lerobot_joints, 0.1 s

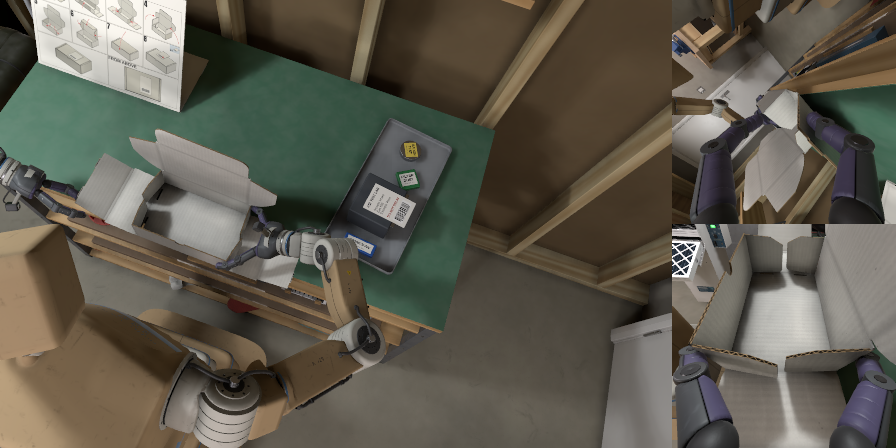R joints 48 41 -58 86 -54 22 122, 398 -99 46, 1 88 -47, 100 -1 0, 126, tips 0 -86 137, 0 83 140. L joints 69 75 -91 107 -35 40 1, 320 235 99, 0 -88 -48, 62 37 -68, 51, tips 0 35 146, 0 -33 147. Torso joints 490. Base. Camera 39 -371 1230, 37 3 -93, 32 -94 9
{"right_j1.pos": 47.8, "right_j2.pos": 40.8, "right_j3.pos": -58.4, "right_j4.pos": 85.5, "right_j5.pos": -53.7, "right_j6.pos": 21.8, "right_j7.pos": 122.2, "right_grip.pos": 100, "right_thumb_x.pos": 0.0, "right_thumb_y.pos": -86.4, "right_thumb_z.pos": 137.4, "right_index_x.pos": 0.0, "right_index_y.pos": 82.5, "right_index_z.pos": 139.6, "left_j1.pos": 68.9, "left_j2.pos": 74.6, "left_j3.pos": -91.0, "left_j4.pos": 106.9, "left_j5.pos": -34.8, "left_j6.pos": 39.8, "left_j7.pos": 1.0, "left_grip.pos": 40, "left_thumb_x.pos": 0.0, "left_thumb_y.pos": 34.7, "left_thumb_z.pos": 146.4, "left_index_x.pos": 0.0, "left_index_y.pos": -32.6, "left_index_z.pos": 146.6, "t1.pos": 490.3, "forward.pos": 0.0, "left.pos": 0.0, "turn_left.pos": 0.0}

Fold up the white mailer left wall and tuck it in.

{"right_j1.pos": 47.7, "right_j2.pos": 40.3, "right_j3.pos": -58.7, "right_j4.pos": 85.0, "right_j5.pos": -53.6, "right_j6.pos": 21.7, "right_j7.pos": 121.8, "right_grip.pos": 100, "right_thumb_x.pos": 0.0, "right_thumb_y.pos": -72.4, "right_thumb_z.pos": 144.2, "right_index_x.pos": 0.0, "right_index_y.pos": 60.5, "right_index_z.pos": 148.0, "left_j1.pos": 73.3, "left_j2.pos": 74.8, "left_j3.pos": -95.8, "left_j4.pos": 108.6, "left_j5.pos": -33.0, "left_j6.pos": 39.8, "left_j7.pos": -19.1, "left_grip.pos": 39, "left_thumb_x.pos": 0.0, "left_thumb_y.pos": 33.4, "left_thumb_z.pos": 146.3, "left_index_x.pos": 0.0, "left_index_y.pos": -32.5, "left_index_z.pos": 146.4, "t1.pos": 490.2, "forward.pos": 0.0, "left.pos": 0.1, "turn_left.pos": 0.0}
